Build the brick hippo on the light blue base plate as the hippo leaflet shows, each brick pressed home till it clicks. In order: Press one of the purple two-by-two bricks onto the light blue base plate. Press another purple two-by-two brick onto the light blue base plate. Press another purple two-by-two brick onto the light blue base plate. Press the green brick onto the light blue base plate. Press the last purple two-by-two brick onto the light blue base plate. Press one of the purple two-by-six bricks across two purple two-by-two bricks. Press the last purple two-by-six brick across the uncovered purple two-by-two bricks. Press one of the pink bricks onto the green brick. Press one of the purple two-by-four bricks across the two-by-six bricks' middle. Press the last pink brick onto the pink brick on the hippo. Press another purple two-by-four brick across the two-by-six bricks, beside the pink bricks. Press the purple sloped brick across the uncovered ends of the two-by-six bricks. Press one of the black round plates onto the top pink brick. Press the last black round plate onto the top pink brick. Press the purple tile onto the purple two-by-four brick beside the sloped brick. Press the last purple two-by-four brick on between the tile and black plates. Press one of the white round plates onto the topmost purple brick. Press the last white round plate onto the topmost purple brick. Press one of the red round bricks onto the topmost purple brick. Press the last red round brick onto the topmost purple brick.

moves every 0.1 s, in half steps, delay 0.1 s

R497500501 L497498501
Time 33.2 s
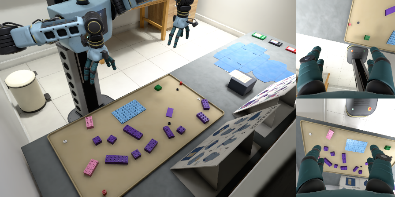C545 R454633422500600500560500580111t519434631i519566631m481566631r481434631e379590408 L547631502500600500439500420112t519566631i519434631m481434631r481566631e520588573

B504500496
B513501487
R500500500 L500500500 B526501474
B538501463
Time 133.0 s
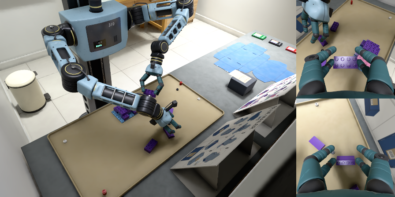C545 R536680393557578526542500409051t519467631i519534631m481533631r481467631e432623400 L507664429478571433405500532042t519529631i519471631m481464632r481536632e553597528

L389536487494576504500e496554428
L409528490494562504500e499566444
L439516496497540503500e502556468
L466508499497522503500e500536483
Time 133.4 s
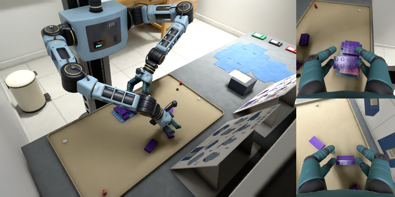C545 R536680392557578526542500409051t519467631i519534631m481533631r481467631e432623400 L488670427451569447427500568042t519529631i519471631m481464632r481536632e552602517

Le500520494
hold
hold
hold
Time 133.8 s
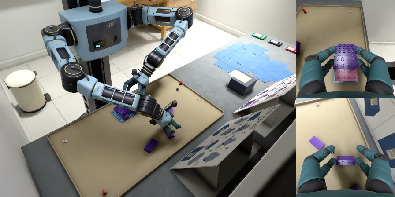C545 R536680393557578526542500409051t519467631i519534631m481533631r481467631e432623400 L484671427445568451434500575042t519529631i519471631m481464632r481536632e552606515

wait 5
L497500503
hold
hold
hold
R497506501t500495500i500504500m500505500r500495500 L497502503
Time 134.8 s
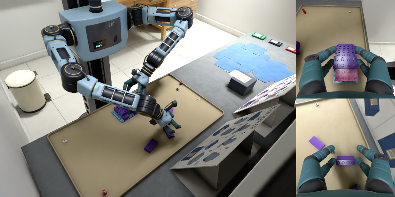C545 R536680392557578526542500409051t519467631i519534631m481533631r481467631e432623400 L484671427445568451434500575042t519529631i519471631m481464632r481536632e552606515

R496512500t500487500i500513500m500514500r500487500 L495506507
R497520501m500513500r500487500 L495510507
R497526501t500491500 L498512506
R497532501 L500510504
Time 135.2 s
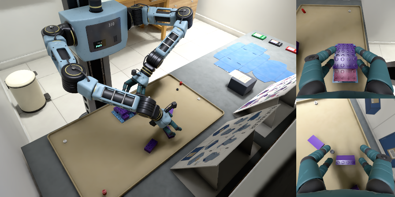C545 R536683392557578526542500409072t519455631i519544631m481544631r481456632e432624400 L484672428445568451434500575042t519529631i519471631m481464632r481536632e552606515

R497538501 L500506504503500499500
R497534503 L497504501509500493500
R497526503 L494504498515500484500
R497516503 L493508495516500481500
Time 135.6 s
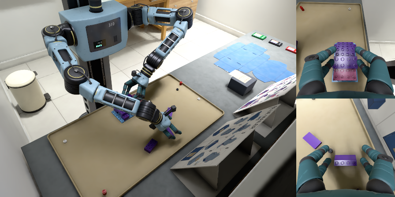C545 R536688392557578526542500409076t519453631i519546631m481546631r481453631e433627402 L484674428446570453434499575042t519529631i519471631m481464632r481536632e552606514

L493512497513500484500
L494516498508500490500
L497518501504500495500
L497516501
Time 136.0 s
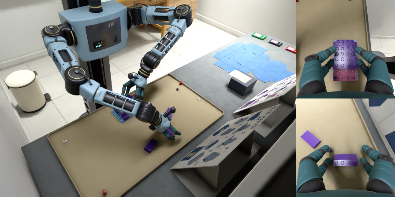C545 R536690392557578526542500409077t519453631i519546631m481546631r481453631e434628402 L483676427452577458434500575042t519529631i519471631m481464632r481536632e549601508

L497512501
R497498501 L497508501
L497508501
L497514501
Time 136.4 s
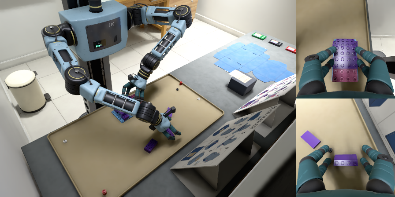C545 R536690393557578526542500409077t519453631i519546631m481546631r481453631e434628402 L483678427453578458434500575042t519529631i519471631m481464632r481536632e548602507

L499518502
L499524502
L499528502
L497528501
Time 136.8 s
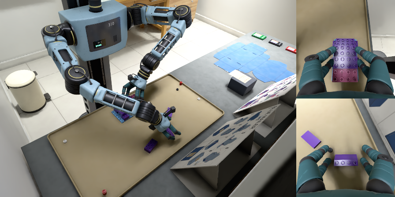C545 R536690393557578526542500409077t519453631i519546631m481546631r481453631e434628402 L483678427453577458434500575042t519529631i519471631m481464632r481536632e548602507

L497528501
hold
hold
L499508502
L499494502
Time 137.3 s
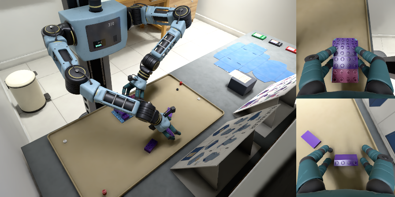C545 R536690393557578526542500409077t519453631i519546631m481546631r481453631e434628402 L483679427453578458434500575042t519529631i519471631m481464632r481536632e548603507

L500490500502502501500
L501490498
hold
L497498501
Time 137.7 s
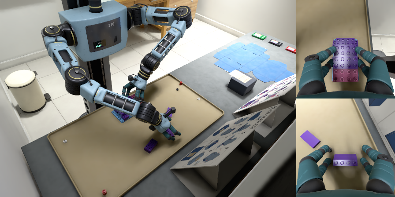C545 R536690392557578526542500409077t519453631i519546631m481546631r481453631e434628402 L483678427453578459434499575042t519529631i519471631m481464632r481537632e548603507

L497502501
L500502500
hold
L500500504
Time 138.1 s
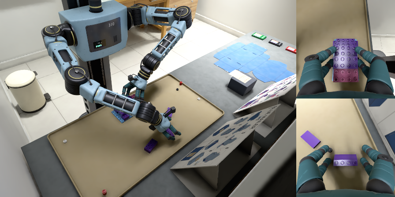C545 R536690392557578526542500409077t519453631i519546631m481546631r481453631e434628402 L483678427452578459434499575042t519529631i519471631m481464632r481537632e549603507

L496500505
L494500504
L496500500
hold
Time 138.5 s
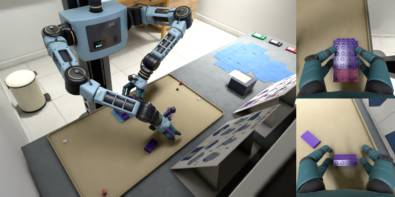C545 R536690392557578526542500409077t519453631i519546631m481546631r481453631e434628402 L483678427452578459434499575042t519529631i519471631m481464632r481537632e549603507

hold
L500500500
L499502502
L499504502
L497510501
L497514501
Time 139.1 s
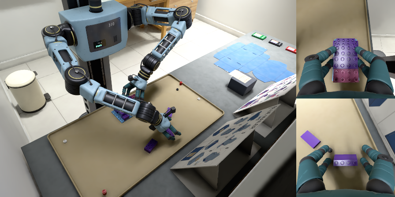C545 R536690392557578526542500409077t519453631i519546631m481546631r481453631e434628402 L483678427452578459434499575042t519529631i519471631m481464632r481537632e549603507

L497520501
L499524502
hold
hold
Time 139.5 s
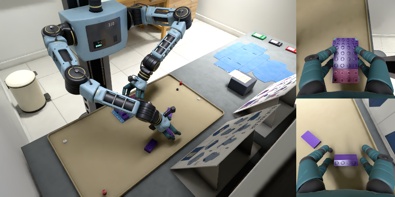C545 R536690393557578526542500409077t519453631i519546631m481546631r481453631e434628402 L483679427453578459434500575042t519529631i519471631m481464632r481536632e548604507

hold
R500502500t500505500i500494500m500495500r500505500 L497506501t500508500i500492500m500539487r500461487e499498497
R500504500t500511500i500488500m500489500r500511500 L497498501t500520500i500480500m500528494r500472494
Rt500511500i500488500m500489500r500511500 L497496501t500528500i500471500m500516501r500484501
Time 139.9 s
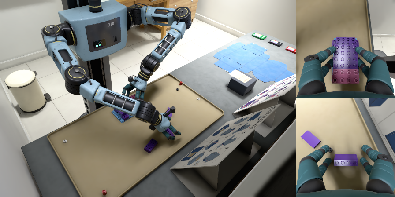C545 R536690393557578526542500409073t519455631i519544631m481545631r481455631e434628402 L483680427453578459434500575049t519533631i519468631m481464632r481537632e548604507

Rt500511500i500488500m500489500r500511500 Lt500523499m500511502r500488502
Rt500501500i500497500m500498500r500502500 Lt500514499m500507503r500492503
Rt500508499i500486498m500485498r500516498 Li500493499m500503502r500496502
Rt500516496i500474493m500470493r500531493 Lm500499502r500500502
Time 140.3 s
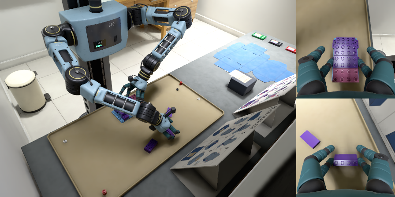C545 R536690393557578526542500409051t519465631i519533631m481538631r481462632e434628402 L484679427453578459434499575100t519559631i519442632m481462634r481538634e548603507

Rt500524493i500464486m500458486r500542486 Lm500495501r500505501
Ri500472488m500459486r500540486 Lm500491500r500509500
Rt500491503i500516505m500492500r500507500 Lm500486498r500513498
Rm500491500r500509500 Lm500484496r500516496
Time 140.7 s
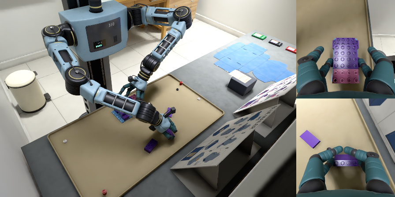C545 R536690392557578526542500409000t519487625i519501621m481537631r481464631e434628402 L483679427452578459434499575103t519560631i519440631m481456635r481543636e548603507

Rm500489499r500510499 Lm500486496r500514496
Rm500487499r500513499 Lr500510497
Rm500485498r500514498
Rm500484498r500516498 Lt500501500i500499500m500497499r500504499
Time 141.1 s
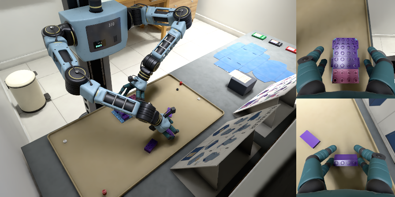C545 R536690392557578526542500409040t519471631i519528631m481538632r481463632e434628402 L483679427452578459434499575104t519560631i519440631m481442632r481558632e548603507

Rm500482498r500517498 Lt500503500i500497500m500496499r500504499
Rm500481498r500519498 Lt500505500i500495500m500494500r500506500
Rm500480497r500520497 Lt500505500i500495500m500494500r500506500
Rm500478497r500522497 Li500496500
Rm500477496r500523496
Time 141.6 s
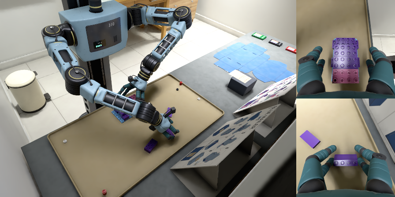C545 R536690392557578526542500409041t519471631i519529631m481537632r481463632e434628402 L483679427452578459434499575112t519565631i519436631m481436631r481564631e548603507

Rm500476495r500524495
Rm500474495r500526495
R497494501m500473494r500527494 L501494503t500494500i500506500m500506500r500494500
R497466503m500472494r500528494 L515472510500492500500t500487500i500512500m500512500r500488500
R495436502500506500500m500471493r500529493 L534448522500480500500i500512500m500512500
R482414508500524500500m500469493r500531492 L560440539500466500500t500488500i500511500m500511500r500489500
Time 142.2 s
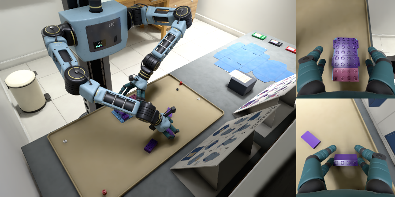C545 R536688392557578526542500409041t519471631i519529631m481537632r481463632e433628402 L485677427453578458433499574100t519558631i519441632m481441632r481559632e549602507

R464408514500544500500m500468492r500532492 L580448553500454500500t500488499i500511499m500511499r500489499
R449414521500564500500m500467491r500533491 L594466563500446500500t500488494i500511498m500511498r500489499e520478618
R438424527502578501500m500466491r500534491 L601482566500442500500t500487488i500511493m500511493r500489494e522516629
R432436531502586501500m500465490r500535490 L605492567500442500500t500484483i500514486m500514486r500487487e518548634
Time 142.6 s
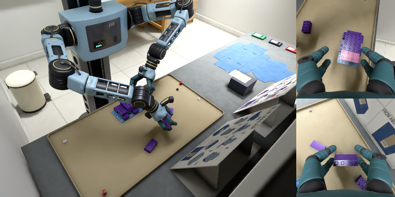C545 R531674393562578510518498402042t519471631i519529631m481537632r481463632e424615395 L498670435465578448417499556073t519543628i519454630m481454630r481547631e551595522

R429446532504590500500m500464489r500536489 L607498566500440500500t500486485i500516483m500516483r500483482e510560633
R427454532503592499500m500462488r500537488 L609500567501440498500t500490489i500514485m500513485
R429460528503592499500m500461488r500538488 L609502567501440498500t500491494i500510489m500510489r500490488
R430468526501592498500m500460487r500539487 L607512566501440498500t500491497i500509493m500508493r500492493
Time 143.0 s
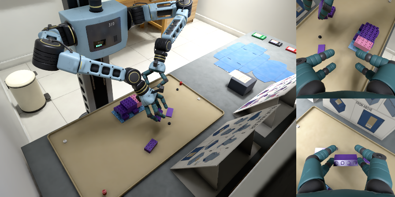C545 R520666398560578482471500404042t519471631i519529631m481537632r481463632e418595395 L515669445482577439404499527040t519527611i519471614m481471614r481530615e554603543

R430476524500594500500m500459486r500540486e525464523 L607526568501440498500t500497499i500508497m500508497r500492496
R430486524497594501500m500458485r500541485e540470529 L608542568503440499500t500499499i500502499m500502499r500498499
R430492526499594502500r500542485 L608554568503440499500t500495498i500505497m500505497r500495497
R429500528499594502500m500457485r500543485 L608560568503438499500t500497500i500503499m500504499r500496499
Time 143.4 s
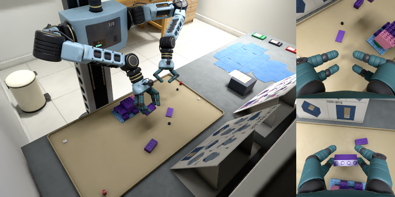C545 R509662401544578455428501430042t519471631i519529631m481537632r481464632e419588398 L533673455502577437400499495028t519522609i519478610m481478610r481523610e550610560

R426504529499594502500m500456484 L607562568501440498500t500496498i500507496m500507496r500492496
R426512531499594502500m500455484r500544484 L592556560501448498500t500500501i500502501m500502501r500497501
R426518531499594504500r500545484 L573546550501458498500t500496499i500505498m500505498r500495498
R426522531499594504500 L545528533t500501501i500499502m500499502r500501502
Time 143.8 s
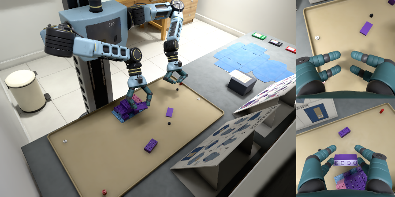C545 R497663405517578440403501474042t519471631i519529631m481537632r481464632e427587402 L550682465521577441406499465019t519518608i519483608m481482608r481517608e546615569

R425526533500594504500 L521514517
R425526533501592503500e542528519
R426526535501592503500 L499500502501498498500
R426526535501592503500
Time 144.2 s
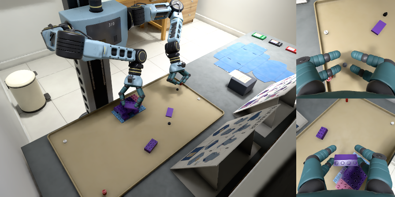C545 R485667410486578439403501524042t519471631i519529631m481537632r481464632e434591405 L554685468526578443409499457020t519518609i519482609m481482609r481518609e545616571

R428524536501592503500
R438522532501580503500e511520500
R451516526501564503500e509504506
R467510517501540503500e508496507
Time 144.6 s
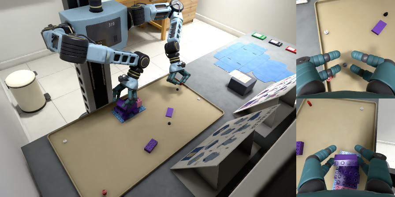C545 R474671415460578452424501565042t519471631i519529631m481537632r481464632e437595406 L554685468527578443410500457020t519518609i519482609m481482609r481518609e545616571

hold
hold
hold
hold
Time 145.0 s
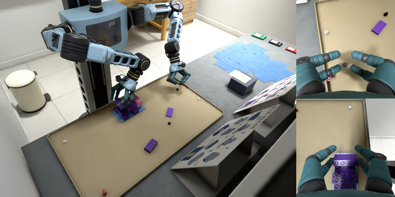C545 R471672417453578458433500574042t519471631i519529631m481537632r481464632e437594406 L554685468527578443410500457020t519518609i519482609m481482609r481518609e545616571

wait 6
L498498499
hold
hold
R498504499500502500500 L499516497
R499508497 L501532498
R499516497 L501544498
R499520497 L500546500e509512482
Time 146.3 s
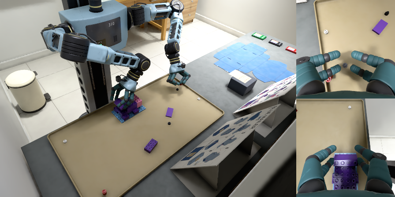C545 R471672417453578458434500575042t519471631i519529631m481537632r481464632e438594406 L555687467527578443410500457020t519518609i519482609m481482609r481518609e546616569

R500524500 L499538502e506510485
R501526503 L497528501e504512491
R501520503 L497514501
R499514502
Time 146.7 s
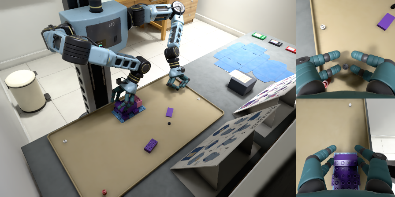C545 R472676416453578458434500575042t519471631i519529631m481537632r481464632e439597407 L555694467527578443410500457020t519518609i519482609m481482609r481518609e547617567

R497508501
R497506501
R497506501
R497508501
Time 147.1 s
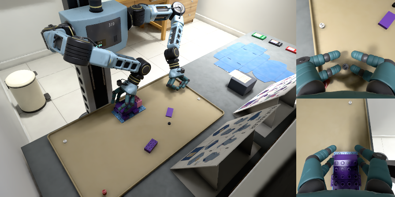C545 R472678417453578458434500575042t519471631i519529631m481537632r481464632e440598407 L555695467527578443410500457020t519518609i519482609m481482609r481518609e547618567

R497512501
R496516499
R496522499
R496524499
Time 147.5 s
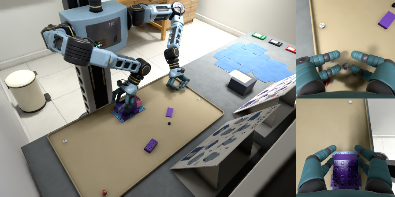C545 R472679417453578458434500575042t519471631i519529631m481537632r481464632e440598407 L555694467527577443410500457020t519518609i519482609m481482609r481518609e547618567

R496522499
hold
hold
L501500498
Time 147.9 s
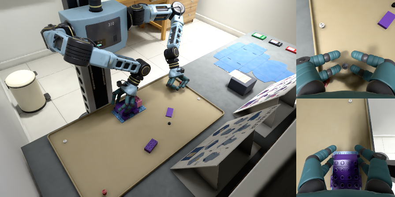C545 R472679417453578458434500575042t519471631i519529631m481536632r481464632e440599407 L555694467527577443410500457020t519518609i519482609m481482609r481518609e547617567

hold
hold
L503500497
hold
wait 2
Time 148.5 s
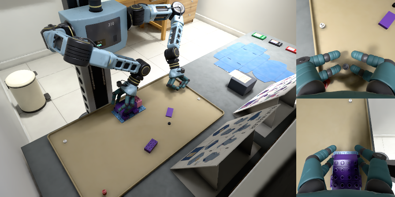C545 R472680417453578458434500575042t519471631i519529631m481536632r481464632e440599407 L555695467527577443410500457020t519518609i519482609m481482609r481518609e547618566

hold
R498508499t500486500i500514500m500466491r500534491 L499502497t500495500i500505500m500505500r500495500
R498498499t500474500i500526500m500478498r500522498
R496496499t500471500i500529500m500486502r500514502 Li500505500m500505500r500495500
Rt500481499i500521499m500490503r500509503 Lt500495500i500505500m500505500r500495500
R496500500m500494503r500505503 L497498501t500495500i500505500m500505500r500495500
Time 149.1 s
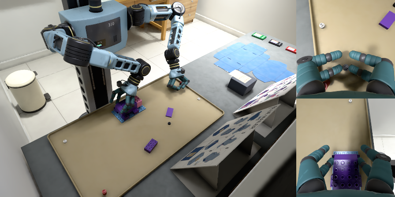C545 R472679417453578459434500575083t519449632i519549632m481538633r481463632e440599407 L555695467527578443410500457012t519514609i519486609m481486609r481514609e547618566

Rm500498502r500500502 Li500505500m500505500r500495500
Rt500499500m500502501r500496501 Lt500495500i500505500m500501500r500500499
Rm500506500r500493500 Lt500495500i500505500m500499499r500501499
Rm500510499r500489499 Lt500495500i500505500m500500499r500501499
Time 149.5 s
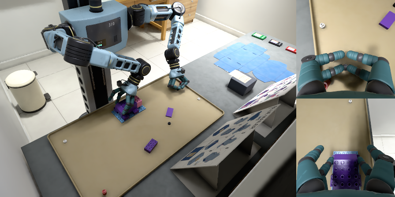C545 R472679417453578458434500575102t519440631i519559631m481539635r481461635e440598407 L555695467527578443410500457001t519509609i519491609m481489610r481511610e547618567

Rm500516497r500484497 Lt500499498i500503497m500506497r500494497
Rm500516496r500485496 L497500501t500499497i500505495m500508496r500492496
Rm500513496r500488496 Lt500501499i500501498m500503499r500496499
R498484499 L497488501i500500499
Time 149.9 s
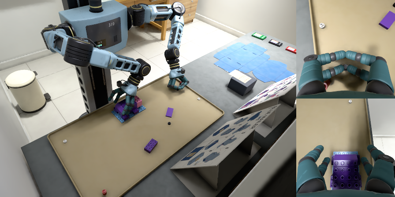C545 R472679417453578458434500575103t519440631i519559631m481552634r481447634e440599407 L555695467527578443410500457000t519507608i519494608m481489609r481511609e547618566

R501456498 L494468498m500503498
R515434484501492498500 L478450485
R539430466503476497500 L448440462
R566442442507462494500 L416442439t500496497i500507495m500510493r500490493
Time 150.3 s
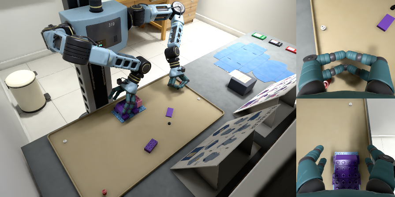C545 R473674416453578458433500574103t519440631i519559631m481559631r481440631e439596407 L555691467527578443410500457000t519507608i519493608m481489610r481511610e547617568

R591458422509448493500 L392446419t500492493i500513489m500516487r500484487
R604474410510442491500 L377452409t500491492i500514487m500518485r500483485e545490359
R611486404510436491500 L368458403500500500500t500495496i500509493m500514489r500486489e539490335
R613494405509436493500 L366462402t500499499i500503497m500509493r500491493e524490318
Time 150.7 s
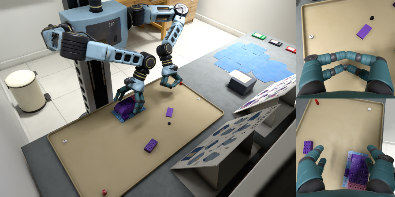C545 R485666405466581453418499557103t519440631i519559631m481560631r481440631e437593407 L540683456527578443410500457000t519506607i519496607m481489610r481510610e552616554

R615498404509434493500 L365468402t500502501i500498500m500505497r500495497e506494311
R606500411509440493500 L365474402t500503501i500497501m500503498r500497498
R589500426509448495500 L365480402i500497501
R562500447504462495500 L374486410
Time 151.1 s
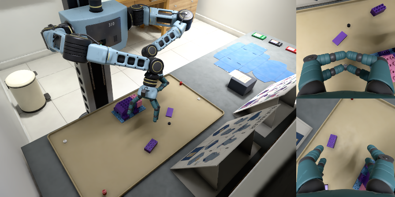C545 R504666390485585450403498526103t519440631i519559631m481560631r481440631e439596407 L520677440528578444410500457000t519508607i519494607m481489610r481511610e554615525

R535500471 L392492425t500496497i500506496m500510493r500490493
L422494448t500491493i500513489m500516486r500484486
Lt500490492i500515487m500519483r500481483
L480498490t500493494i500511490m500517484r500483484
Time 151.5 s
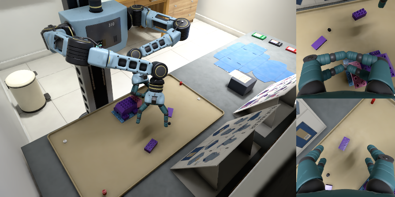C545 R512666383494587450401499510103t519440631i519559631m481560631r481440631e441598408 L502676427528578444410500457000t519507606i519495606m481489610r481511610e547617502

Lt500497498i500506495m500514489r500486489
Lt500501500i500501499m500509493r500491493
Lt500504502i500496502m500505497r500495497
L497500501t500504502i500495502m500503498r500497498
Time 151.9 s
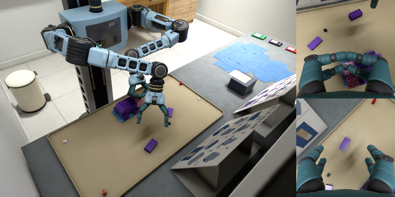C545 R512666383495586450400500509103t519440631i519559631m481560631r481440631e441598408 L499676426527578443410500457000t519507606i519496605m481489610r481511610e546617500

hold
R497498501 Lt500499500i500501499m500506496r500494496
Lt500493495i500509493m500513490r500487490
Lt500489491i500515487m500519483r500481483
